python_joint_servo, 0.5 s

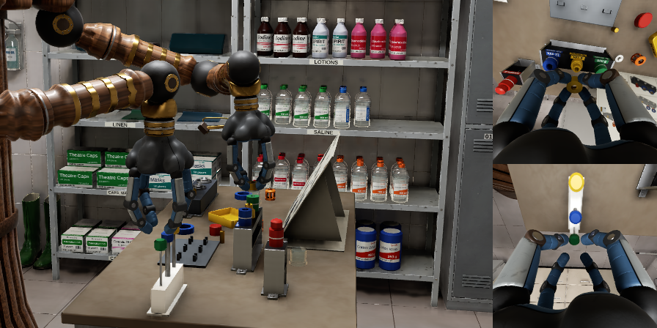R joints 73 73 -94 129 73 -97 98, 516 -319 191, 0 0 -100, 74 -68 0, 40, tips 0 -30 179, 30 0 178, 0 30 178, -30 0 179. L joints 31 69 -84 106 66 -97 34, 654 34 197, 10 -3 -99, -79 61 -10, 26, tips 0 22 178, 23 0 178, 0 -24 178, -23 0 178. Torso joints 413. Base. Camera 872 -1638 601, -14 97 -21, 99 14 1
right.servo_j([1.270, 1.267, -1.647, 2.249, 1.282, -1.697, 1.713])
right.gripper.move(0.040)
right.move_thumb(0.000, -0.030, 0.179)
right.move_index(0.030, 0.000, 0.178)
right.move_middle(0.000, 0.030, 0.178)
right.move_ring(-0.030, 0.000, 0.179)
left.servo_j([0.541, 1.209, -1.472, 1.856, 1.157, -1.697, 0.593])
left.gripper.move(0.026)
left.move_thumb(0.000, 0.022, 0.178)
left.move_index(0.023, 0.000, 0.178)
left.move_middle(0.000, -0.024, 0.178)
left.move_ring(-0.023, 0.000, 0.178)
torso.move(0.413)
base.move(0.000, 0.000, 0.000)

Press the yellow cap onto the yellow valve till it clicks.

right.servo_j([1.269, 1.267, -1.647, 2.249, 1.281, -1.698, 1.715])
right.move_index(0.030, 0.000, 0.179)
left.servo_j([0.558, 1.182, -1.499, 1.874, 1.127, -1.686, 0.599])
left.gripper.move(0.010)
left.move_thumb(0.000, 0.010, 0.172)
left.move_index(0.010, 0.000, 0.171)
left.move_middle(-0.001, -0.007, 0.170)
left.move_ring(-0.007, 0.000, 0.170)
